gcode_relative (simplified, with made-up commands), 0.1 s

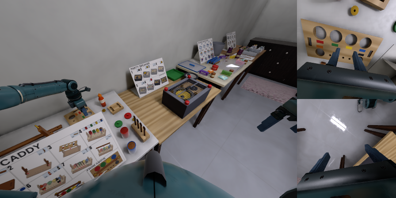R 325 -462 283, 0 0 -100, 0 100 0, 110. L 522 447 97, -4 3 -100, -61 -79 0, 40. Base. Camera 113 3 603, 74 3 -67, 4 -100 0

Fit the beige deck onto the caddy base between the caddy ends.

T2 G91 G1 X7.6 Y0.3 Z-7.8 A-0.5 B-0.1 C-0.3 S40.0
